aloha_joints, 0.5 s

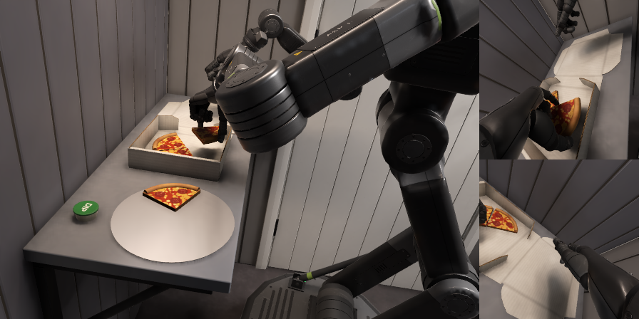R joints 15 22 -12 114 21 -85 11, 456 -211 922, 0 0 -100, 98 18 0, 0, tips 65 96 80, 23 80 105, 5 84 111, -13 78 106, -32 69 91. L joints 52 34 -81 109 29 -60 49, 418 34 876, 1 -1 -100, -84 54 -1, 47, tips 15 -4 124, 15 -88 125, 6 -43 69, -10 -42 61, -22 -40 55. Torso joints 385. Base. Camera 161 826 1248, 19 -86 -47, -96 -27 12
[0.907, 0.592, -1.421, 1.907, 0.501, -1.051, 0.849, 0.48, 0.015, -0.004, 0.124, 0.015, -0.088, 0.125, 0.006, -0.043, 0.069, -0.010, -0.042, 0.061, -0.022, -0.040, 0.055, 0.255, 0.381, -0.217, 1.993, 0.364, -1.486, 0.185, 0.00, 0.065, 0.096, 0.080, 0.023, 0.080, 0.105, 0.005, 0.084, 0.111, -0.013, 0.078, 0.106, -0.032, 0.069, 0.091, 0.385, 0.000, 0.000, 0.000]

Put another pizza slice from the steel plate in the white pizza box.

[0.839, 0.569, -1.438, 1.821, 0.430, -0.971, 0.847, 0.33, 0.015, -0.008, 0.125, 0.015, -0.084, 0.126, 0.006, -0.043, 0.069, -0.010, -0.041, 0.061, -0.021, -0.040, 0.055, 0.256, 0.382, -0.217, 1.993, 0.364, -1.486, 0.185, 0.00, 0.064, 0.096, 0.079, 0.023, 0.081, 0.105, 0.004, 0.084, 0.111, -0.013, 0.078, 0.106, -0.032, 0.069, 0.092, 0.385, 0.000, 0.000, 0.000]
